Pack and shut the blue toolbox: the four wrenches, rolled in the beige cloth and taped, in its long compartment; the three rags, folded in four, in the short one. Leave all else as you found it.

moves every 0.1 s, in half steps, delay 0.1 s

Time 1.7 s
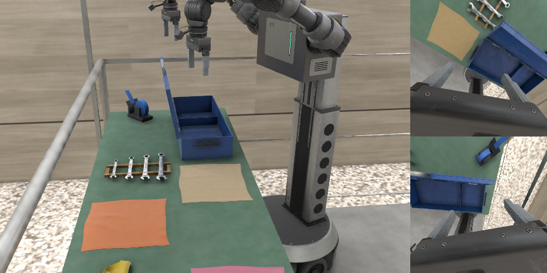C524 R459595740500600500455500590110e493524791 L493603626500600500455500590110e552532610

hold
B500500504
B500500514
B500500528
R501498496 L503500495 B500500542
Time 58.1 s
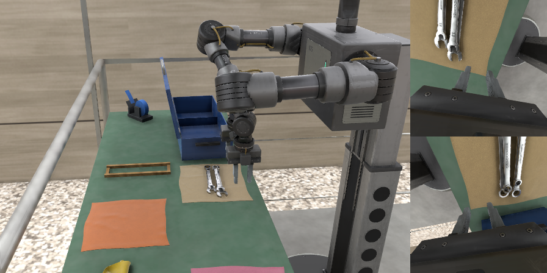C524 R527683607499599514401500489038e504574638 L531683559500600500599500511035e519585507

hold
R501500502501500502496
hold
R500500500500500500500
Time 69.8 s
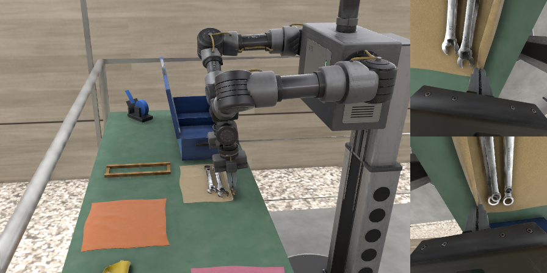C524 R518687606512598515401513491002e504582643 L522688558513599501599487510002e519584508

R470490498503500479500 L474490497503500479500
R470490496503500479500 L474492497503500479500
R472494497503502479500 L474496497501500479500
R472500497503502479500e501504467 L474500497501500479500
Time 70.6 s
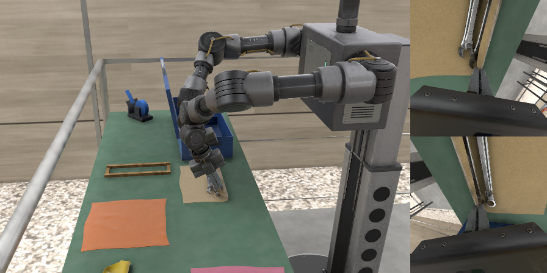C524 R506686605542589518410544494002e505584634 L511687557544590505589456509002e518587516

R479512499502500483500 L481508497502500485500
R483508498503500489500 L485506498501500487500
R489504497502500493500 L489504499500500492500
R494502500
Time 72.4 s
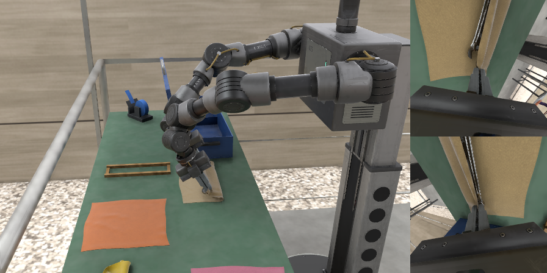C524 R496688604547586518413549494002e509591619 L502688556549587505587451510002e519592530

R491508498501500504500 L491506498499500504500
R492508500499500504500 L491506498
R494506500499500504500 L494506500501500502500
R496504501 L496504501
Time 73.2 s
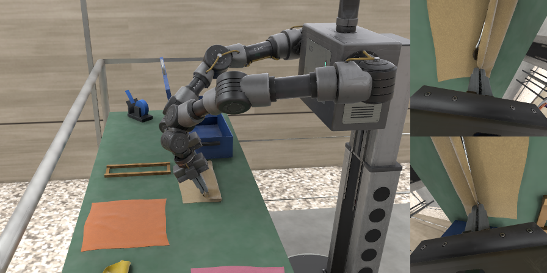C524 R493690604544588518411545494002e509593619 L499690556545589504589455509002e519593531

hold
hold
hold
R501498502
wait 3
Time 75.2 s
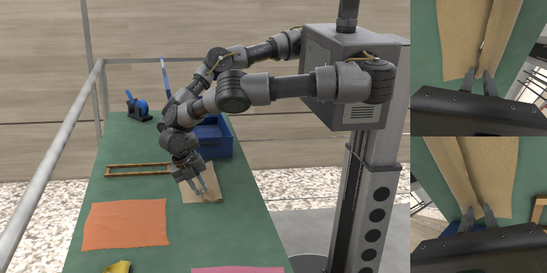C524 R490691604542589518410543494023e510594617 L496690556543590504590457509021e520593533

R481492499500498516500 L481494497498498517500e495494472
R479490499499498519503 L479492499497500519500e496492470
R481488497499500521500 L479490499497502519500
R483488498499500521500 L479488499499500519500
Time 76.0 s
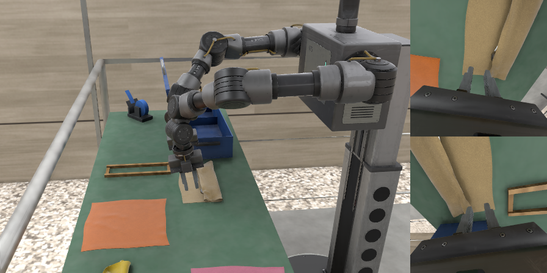C524 R482686603513598518402515491026e506583628 L487686555515599502598485510028e518586520

R487484497499498521500 L482484501497500521497
R489486499498498517500 L488488501498500517500
L494492500
hold
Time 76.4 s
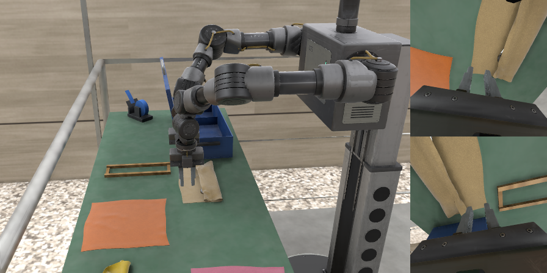C524 R479683602499599517401501489026e505578633 L484683555500600500599500510026e518582515

R500500500
R500500500501500502500
hold
R502498499500500500500
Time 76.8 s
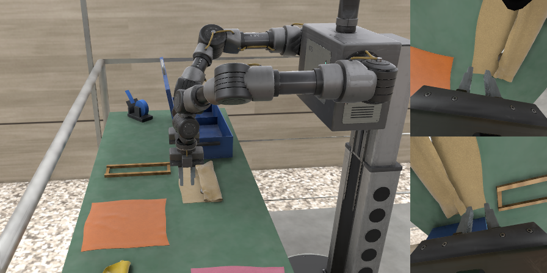C524 R479683602498599517401500490026e505578634 L484683555500600500599500510026e518582515

hold
R500500500
hold
R500502500500500500497 L500502500501500502497
R499514496498500499500 L498514499
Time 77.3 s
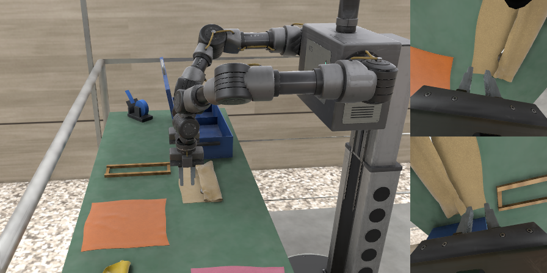C524 R479683602498599517401500490026e505577634 L484683555500600500599500510026e518582515

R498528492494500500493 L498528499500500500495
R495540491492500500500 L496540499
R494544491492500500500 L494542500
R497536495 L496536499
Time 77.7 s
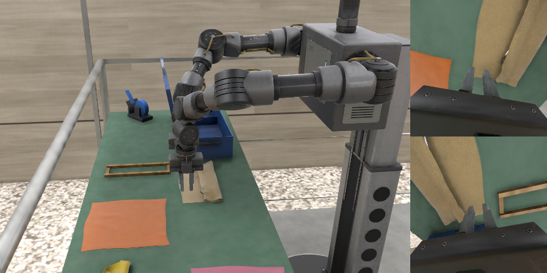C524 R478689601499599512401500490019e505582634 L483689555500600500599500510020e518586516

R499524496498498499500 L498524501
R501518498 L500516500
R502514499e501522504 L502514499501500502503
R500510500e502520508 L500512500
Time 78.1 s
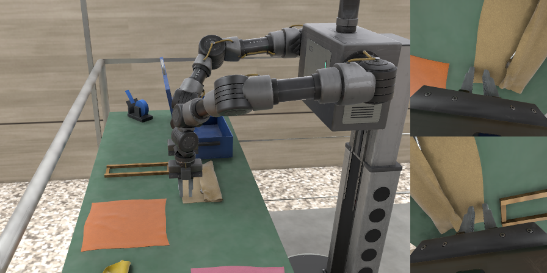C524 R478695600499599511401501489019e505587633 L482694555500600500599500510020e518591518

R498510501e503514505 L500510500
R500506500e501512502 L500506500500500500496
R502504499e500508500 L502504499
Re499504498 L500506500
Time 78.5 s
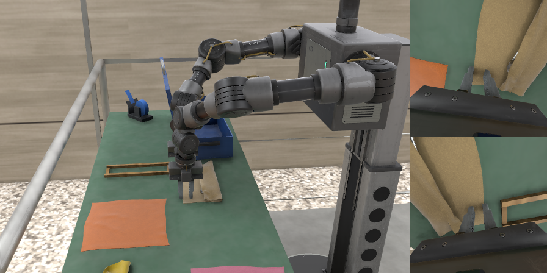C524 R478696600499599511401500489019e505591634 L482696555499600500599501510019e519592518

R500504500
hold
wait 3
R500504500500500500497 L500506500500500500497
hold
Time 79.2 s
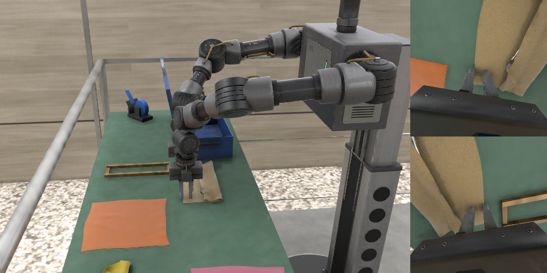C524 R478696600499599511401500489019e505591634 L483696555499600500599501510019e519592518

R502504499 L502506499
hold
R502504499500500500497 L502506499500500500497
R502504501
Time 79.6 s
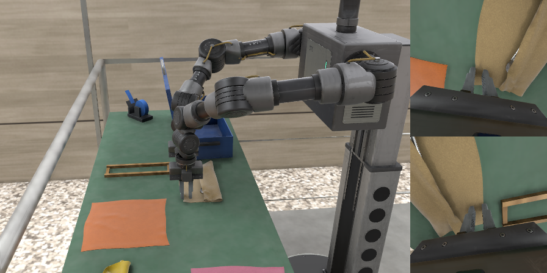C524 R478696600499599511401500489013e505591635 L483696555499600500599501510014e519592518

R504504501499500498496 L504506499499500498496
R504504501 L506506500
R504504501500500500497 L506506500500500500497
R506504500 L506506498
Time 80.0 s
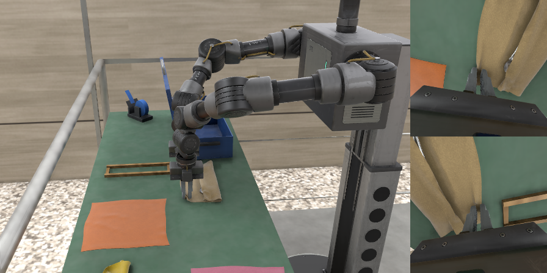C524 R479696600499599510401500489003e505591635 L483696555499600500599501510004e518592518

R504504501502502499495 L506506498500500500495
R505504503
L504506499
hold
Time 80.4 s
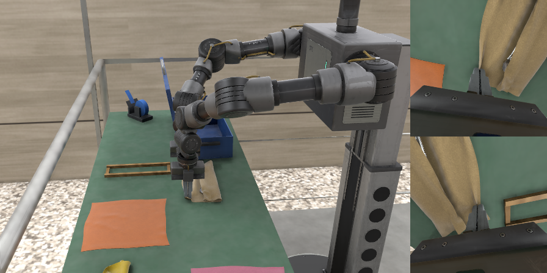C524 R480696600499599511401500490001e505591635 L484696555499600500599501510001e518592517

hold
hold
hold
R502504501 L503506497
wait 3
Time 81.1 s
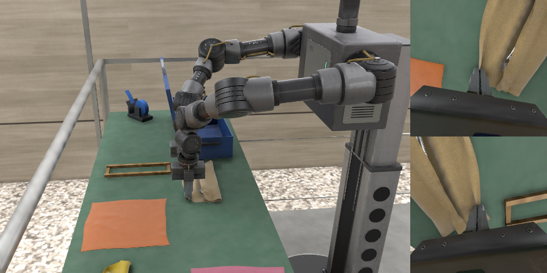C524 R480696600499599511401500490001e505591636 L484696555499600500599501510001e519592517

hold
R501502502 L502502499
R502498501500498500500 L504498499
R502492501499498502500 L503494497501500502500
R502488501 L501488498
R502486501501500504500 L502484499499498502500
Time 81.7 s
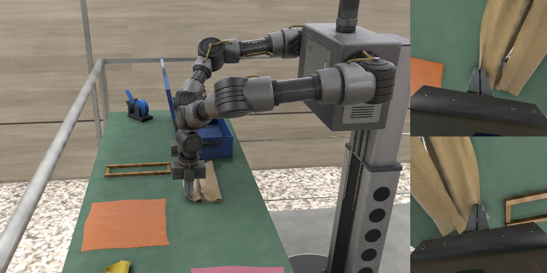C524 R481695600498599510401499489001e505590637 L485695555498600501599502510001e518591516

R502486501502500506500 L504486501497498505500
R504484501500500506500 L508486500498500507500e500478492
R509484502498500509500 L510484499499500511500
R513482503499500513500 L513482501499500513500
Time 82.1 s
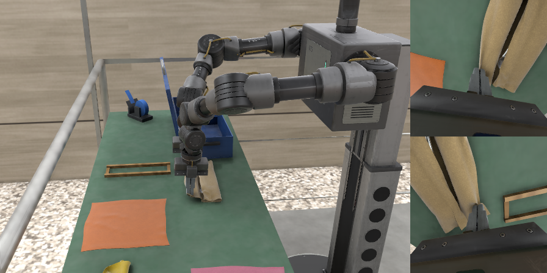C524 R481692600493599510401495489001e504587639 L486692555494600499599506511001e518588514

R515480502500500515500 L515482502500500515500
R513482501499500513500 L513484501499500513500
R511488501499498511500 L510488499499500511500
L506494500
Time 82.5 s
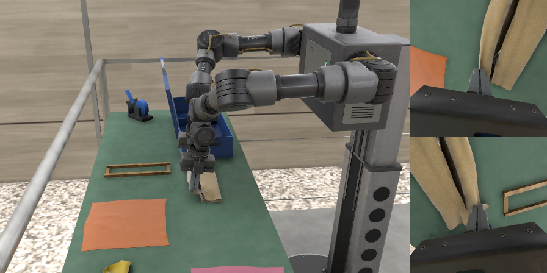C524 R484688600484598509402485489001e504584642 L489688556484599499598516511001e518584510

R501498502499500502500
hold
R500500500
hold
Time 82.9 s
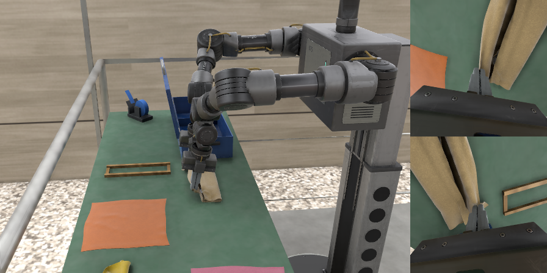C524 R484688601482598508402483489001e504583644 L489688556482598499598518511001e518584510

hold
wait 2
R506494500499500504500e499488498 L504496499500500506500
R513488501498500509500e499482502 L510492499501500510500
R517482502498500515500e499484504 L515486500504500514500
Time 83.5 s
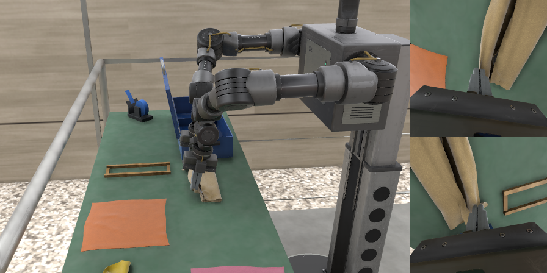C524 R485687601480598508403481489001e504583643 L490688556480598499597520511001e518584510

R521480503498498517500e502490506 L517484502505502517500
R522484505498498517500e499494502 L519486503505502519500
R522488505496500518500e499494498 L519490501505500519500
R522494505496500518500 L519496501505500517500
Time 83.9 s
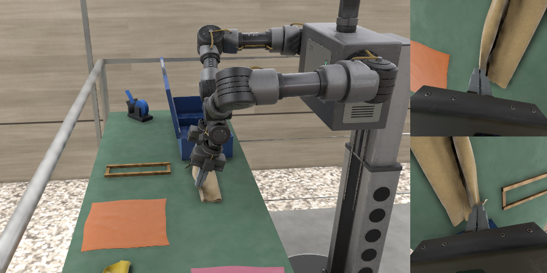C524 R490683601468595505406469488001e504580644 L494684556467595503594532511001e519582506

R521498503498498515500 L519500501505500517500
R524504504498498515500 L521504501505500517500
R523504502498500515500 L519502501505500517500
R521504503498500515500 L519502501504500515500
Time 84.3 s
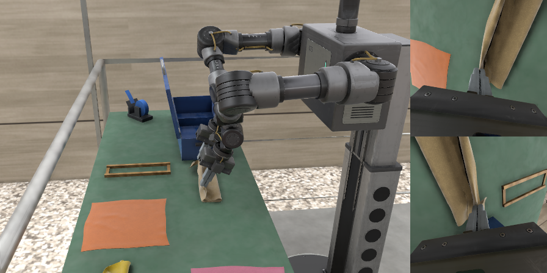C524 R495683602457590503410457488001e504581642 L498684557455589506589544512001e519584504

R519504503498500515500 L519504501504500514500
R519506503497498513500 L517506502501500512500
R518508504499498511500 L515506500501500512500
R518510504499500511500 L515506500501500512500
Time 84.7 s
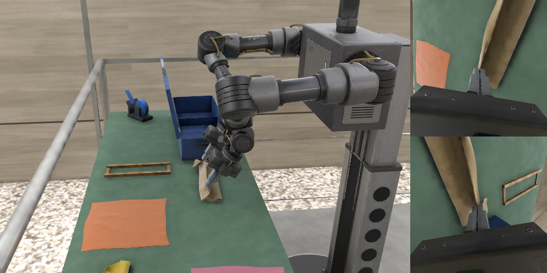C524 R499684602448585500415448489001e504584637 L501685557447584508584552513001e519587504

R517510502498500509500 L515506500501500510500e501528502
R517510502498500509500e508514461 L515506500502500508500e505532495
R513510503498500509500e509506456 L513506501502500508500e503530497
R511508501500500506500e510504458 L510506499500500508500e502522506
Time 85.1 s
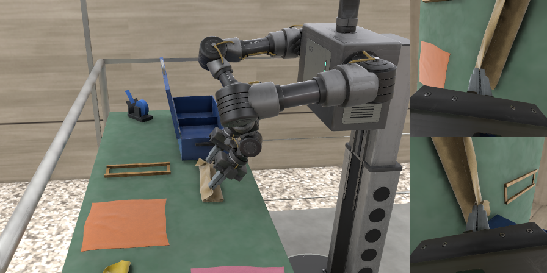C524 R502686602442581499419442490001e506588630 L504687557441580510581558514001e520593504

R509504502501500504500e508500467 L509504502
R505502503501500502500e506500482
Re504498491 L500502500501500502500
hold
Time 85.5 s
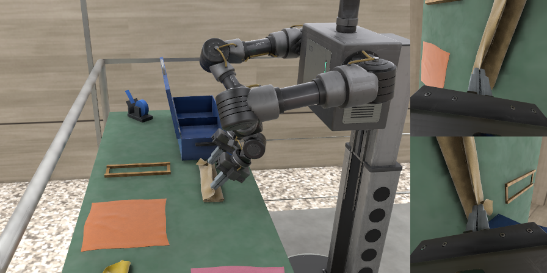C524 R504687603440580498421440490001e507588624 L506687558439578510579560514001e520596506

L499500498
hold
hold
R503500503 L504500499
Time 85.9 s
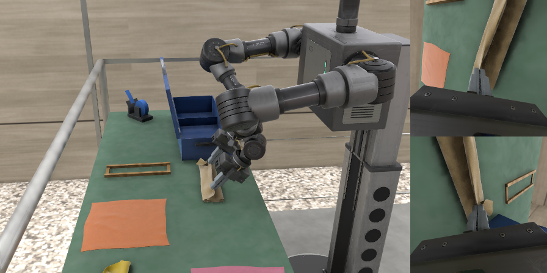C524 R504687602440580498421440490001e507588623 L505687558438578510579560514001e520596505

R503500503 L505500497
R503500505 L507500496
R503500505 L507500494
R504500507 L507500494
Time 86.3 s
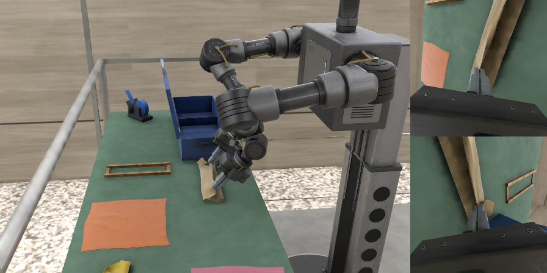C524 R504687603440580498421440490001e507588623 L507687557438578511579560514001e520596505

R505498509 L509500494
R505498509 L509500494
L504500493
L502500491
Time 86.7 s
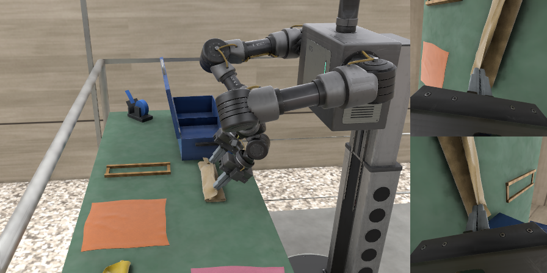C524 R505687603440580497421440490001e507588623 L508687557438578511579560514001e520597506

hold
hold
hold
R502504508 L502502493
R504506507 L505504495
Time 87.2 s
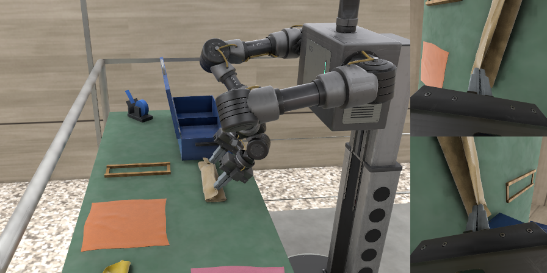C524 R505687603440580497421440490001e507588623 L508687557438578511579560514001e520597506

R503506505 L505508497
R505508505 L505508497
R505508505 L505506497
R505506503 L505504497
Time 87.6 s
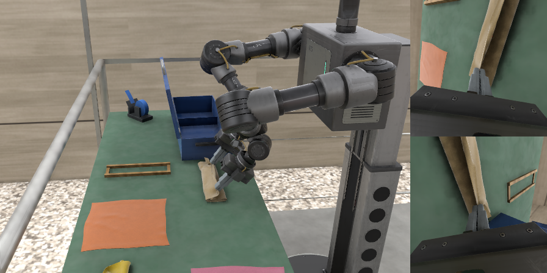C524 R506688603440580497421440490001e508590622 L509688558438578511579560514001e520598507

hold
hold
hold
R499500504502502499514 L501502496498498499514
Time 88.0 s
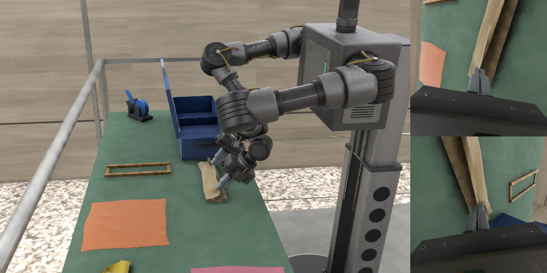C524 R507689603440580498421440490001e508590621 L510689558438578511578560514001e520599508

R501500504502500499506 L501502498498498499505
R502500506501500502508 L501500498498500501507
R502502501 L502500499
R504502499500500500496 L504500499
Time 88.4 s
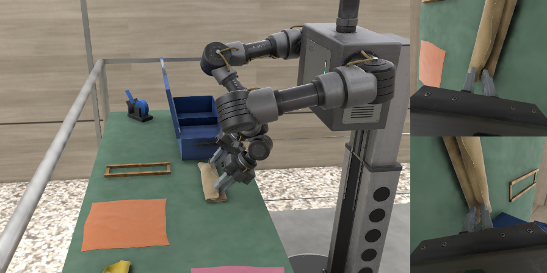C524 R507689604440580498421440490015e508591621 L510689557438578510579560514013e520599509

R504500499 L504502501500500500504
R506500500 L504502501500500500506
R506500500e504496484 L506500500
R509500502501500498504e502488485 L509498502501500498500
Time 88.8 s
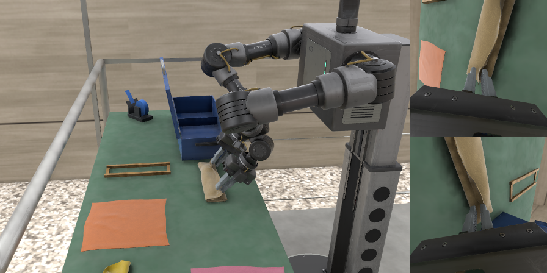C524 R508689604440580498421440490011e509591619 L511689557438578510579560514013e520599509

R511498501501500496500 L513498501501500496500
R515496500500502494500 L515496500500500494500
R517494502502502491500 L518496504501500489500
R516494504501500489500 L515494502501500487506
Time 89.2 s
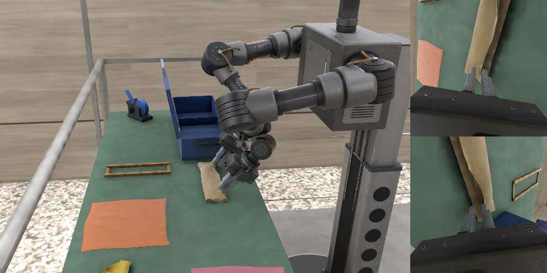C524 R510689604442582499419442490015e509589618 L514689557441580510580558514013e520599510

R513494503501500487500 L513492503501502487500
R506490500502500483500 L509490502500502485500
R499484498503500479500 L502484501499500482497
R494476500503502474500 L495476503499500473500e498454469
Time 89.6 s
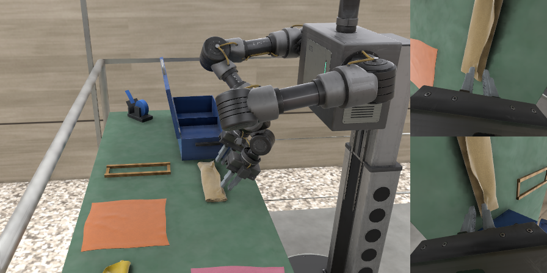C524 R513687604450587500414451489015e507585624 L516687558449585511586550513019e520596506

R489468499504502468500 L491468505498502468500
R484462496503500464500 L489462505497502464500
R484460494503500464500 L487462506496502462500
R484462494501500467500 L487464507497502466500
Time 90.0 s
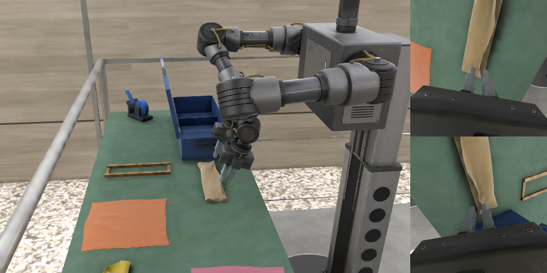C524 R511681604471596503405471489015e504575640 L515681559469595509595530512016e520586501

R488468495501500473500 L491468505499500473500
R493478498502502483500e502476516 L496480501499500482500
R498490499e501486504 L498492501
R499498498499500498500e501496502 L500498500
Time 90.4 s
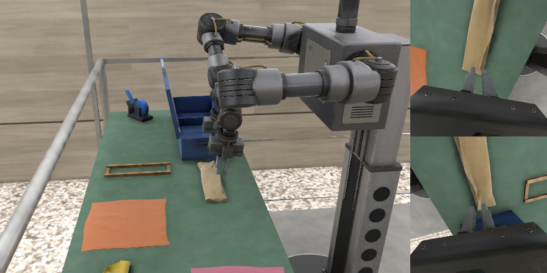C524 R508674603490599504401491489015e504568647 L513674560489599508599510511016e520579499

R500500500
hold
R499488504500504500506 L501488498499498498503
R500464508499510498500 L506464490497494497500
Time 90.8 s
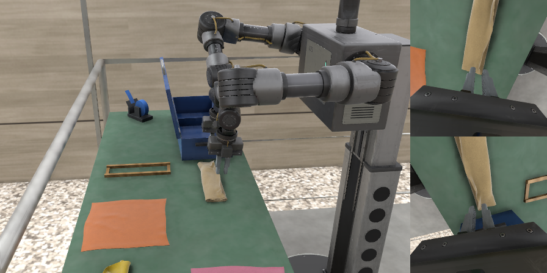C524 R508674603491600504401492489015e505568648 L513674560490599508599509511016e520579499

R502438514497514495513 L508438483495492495508e504444499
R501418520496520493500 L512418482494490491500e507430496
R500406525496524493508 L513406480493486489505e513418488
R501400527496526493500 L514400476493486489500e523400492
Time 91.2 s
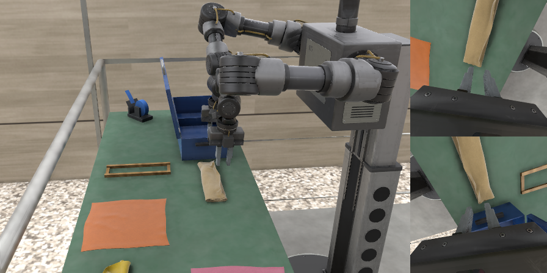C524 R508662606495600503400495499028e506559654 L514662557494600505598506516024e521569498

R499404527496526493505 L511404472494486491500e528402488
R498410532497524495500 L509410473497488495500e530422480
R493418537499524496505 L504416470499488496500e530440473
R489424544501526498500 L501424467499490496500e536434472
